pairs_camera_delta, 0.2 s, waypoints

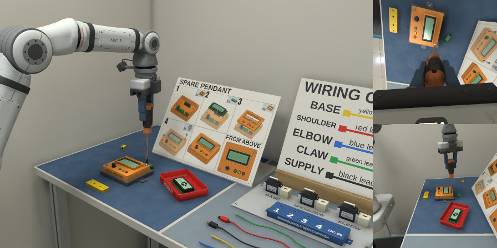R -125 -28 1187, -2 95 33, 38 -29 88, 32. Camera 566, 2 -95 -32

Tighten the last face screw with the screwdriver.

position x=+0 y=-1 z=+0 rotation rx=+0.7 ry=-27.9 rz=-9.5 grip=-10
